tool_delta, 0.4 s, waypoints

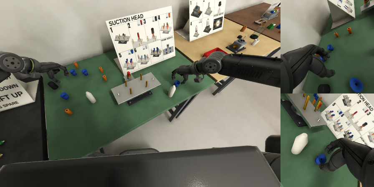R 215 456 387, 0 100 0, -72 0 69, 41, tips 13 12 104, 20 66 106, 5 67 105, -8 34 55, -18 33 50. L -411 415 369, 2 100 -1, -35 0 -94, 40, tips 12 -13 105, 20 -66 105, 6 -66 105, -8 -34 56, -18 -33 50. Base. Camera 506, 0 84 55, 100 0 0

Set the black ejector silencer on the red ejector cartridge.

R500500500500500500501t500500500i500500500m500500500r500500500l500500499 L413526520500498471499t500500500i500500500m500500500r500500500l500500500 B500500500
